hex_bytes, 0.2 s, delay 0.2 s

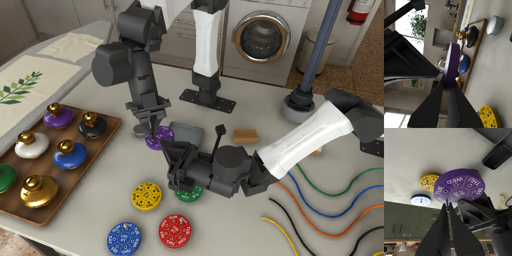R -98 466 429, 17 87 -47, 93 1 37, 6. L -66 492 421, -91 0 41, 0 100 0, 11. Camera 604, 0 72 70, 100 0 0

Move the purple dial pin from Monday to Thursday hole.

7F08027EB8117EA7F9FFF7F688F7F77CF7FB7D3FB4
